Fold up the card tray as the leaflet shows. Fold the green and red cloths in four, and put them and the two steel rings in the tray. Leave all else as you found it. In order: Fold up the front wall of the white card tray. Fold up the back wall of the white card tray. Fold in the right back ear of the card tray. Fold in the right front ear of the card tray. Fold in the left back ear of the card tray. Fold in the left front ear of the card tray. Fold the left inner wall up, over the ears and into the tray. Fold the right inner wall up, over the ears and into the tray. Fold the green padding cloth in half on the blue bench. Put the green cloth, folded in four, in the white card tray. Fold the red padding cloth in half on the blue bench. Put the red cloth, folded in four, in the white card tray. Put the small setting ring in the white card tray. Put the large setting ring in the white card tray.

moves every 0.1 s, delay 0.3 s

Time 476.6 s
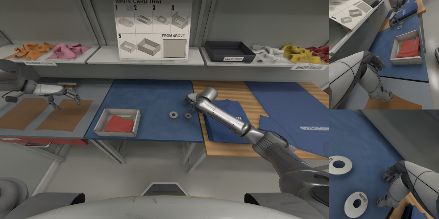C550 R545652385500600502458498591061t512512634i525590635m507590635r489591632e610611292 L365614355500600500418500443075t511494634i525404635m507403635r489403632e349530263 E500550

R497493477
R497498475
R497499474
R497500474e507503488
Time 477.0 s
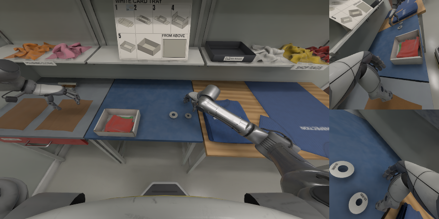C550 R544646381499600502458498591077t511504634i525597636m507597635r489597632e613609290 L365613355500600500418500443075t511494634i525404635m507403635r489403632e349530263 E500550

R496503476
R497506480
R499505488
hold
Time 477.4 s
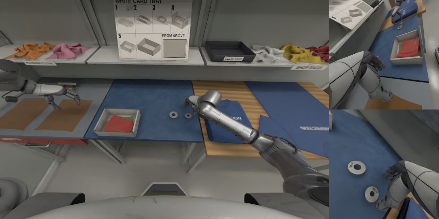C550 R543645370499600503459497591077t511504634i525597636m507597635r489598632e616612285 L365614355500600500418500443075t511494634i525404635m507403635r489403632e349530263 E500550

hold
hold
R501499499
hold
